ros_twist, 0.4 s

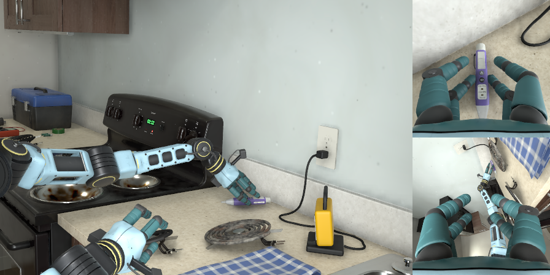R 455 66 155, 22 97 -4, -36 5 -93, 31, tips 19 -24 131, 19 23 131, -19 24 131, -19 -24 131. L 596 729 39, 69 29 -66, 28 -95 -13, 38, tips 19 27 131, 19 -27 131, -19 -17 134, -19 18 134. Camera 688 -821 514, -15 97 -19, 99 16 4

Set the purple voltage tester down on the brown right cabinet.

right_twist: {linear: {x: 0.000, y: 0.000, z: 0.000}, angular: {x: 0.00, y: 0.00, z: 0.00}}
right_gripper: {position: 0.031}
right_thumb: {thumb_x: 0.000, thumb_y: 0.000, thumb_z: 0.000}
right_index: {index_x: 0.000, index_y: 0.000, index_z: 0.000}
right_middle: {middle_x: 0.000, middle_y: 0.000, middle_z: 0.000}
right_ring: {ring_x: 0.000, ring_y: 0.000, ring_z: 0.000}
left_twist: {linear: {x: 0.001, y: 0.000, z: -0.009}, angular: {x: 0.00, y: 0.00, z: 0.00}}
left_gripper: {position: 0.038}
left_thumb: {thumb_x: 0.000, thumb_y: 0.000, thumb_z: 0.000}
left_index: {index_x: 0.000, index_y: 0.000, index_z: 0.000}
left_middle: {middle_x: 0.000, middle_y: 0.000, middle_z: 0.000}
left_ring: {ring_x: 0.000, ring_y: 0.000, ring_z: 0.000}
